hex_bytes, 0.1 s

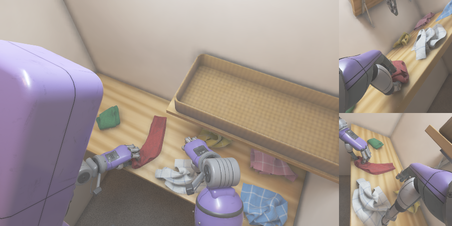R 36 785 258, 0 100 0, -40 0 92, 96, tips 15 -12 123, 21 106 124, 4 107 125, -13 107 122. L -187 928 316, 28 94 20, -77 34 -54, 14, tips 16 -36 122, 21 -64 124, 4 -67 124, -12 -65 122. Base. Camera 1748, -4 87 49, 100 5 0

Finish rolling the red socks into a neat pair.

800800800800800800000800800800800800800800800800800800800800800800800800800FFF7F18B283E8037B181C8007E38158007F2800800800800
